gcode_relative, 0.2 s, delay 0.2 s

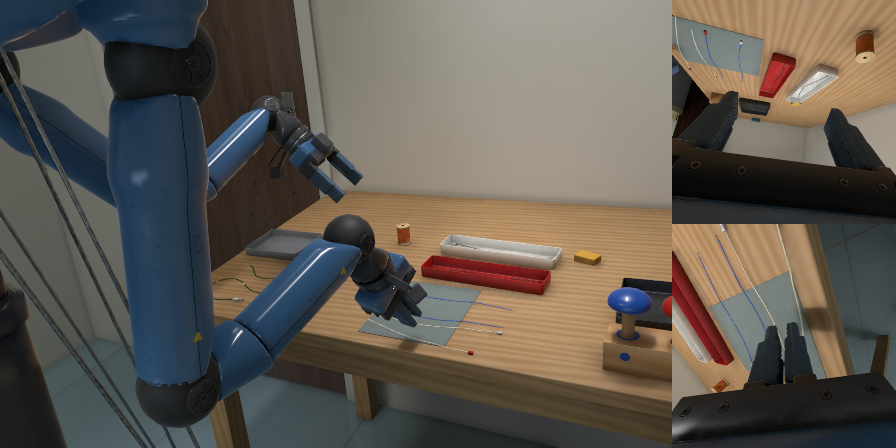R 448 -248 54, 55 -5 -83, -83 7 -55, 9. L 655 20 190, 19 -68 -71, 97 25 2, 94. Camera -345 -780 597, 71 60 -36, 60 -79 -12

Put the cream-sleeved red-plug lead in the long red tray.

T1 G91 G1 X1.2 Y-0.1 Z-1.5 A0.8 B7.0 C0.0 S9.7
